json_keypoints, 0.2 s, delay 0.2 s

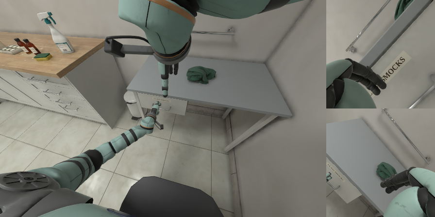R 398 72 526, 0 0 -100, 100 0 0, 81, tips 13 -10 103, 18 89 104, 3 90 105. L 600 187 114, 64 0 -77, -77 0 -64, 40, tips 13 -13 105, 18 -66 105, 4 -66 105. Base. Head 14 43. Camera 156 22 719, 59 18 -79, 24 -97 -4
{"right": {"points": [398.7, 72.5, 645.6, 348.0, 72.2, 525.8, 448.6, 72.2, 525.5], "thumb": [12.6, -10.3, 103.3], "index": [17.8, 89.0, 104.3], "middle": [3.4, 89.6, 105.3]}, "left": {"points": [523.4, 187.3, 206.2, 577.5, 187.4, 95.0, 623.5, 187.4, 133.6], "thumb": [12.7, -13.2, 104.6], "index": [17.7, -65.7, 105.2], "middle": [3.6, -66.0, 104.9]}, "base": [0.0, 0.0, 0.000], "head": [0.248, 0.749]}

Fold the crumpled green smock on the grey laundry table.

{"right": {"points": [399.3, 72.1, 645.5, 348.4, 71.9, 525.7, 449.0, 71.9, 525.2]}, "left": {"points": [530.0, 188.0, 197.7, 584.0, 188.0, 86.4, 630.1, 188.2, 125.0], "thumb": [12.8, -13.1, 104.6], "index": [17.7, -64.9, 105.6], "middle": [3.6, -65.6, 105.1]}, "base": [0.1, 0.0, 0.000]}
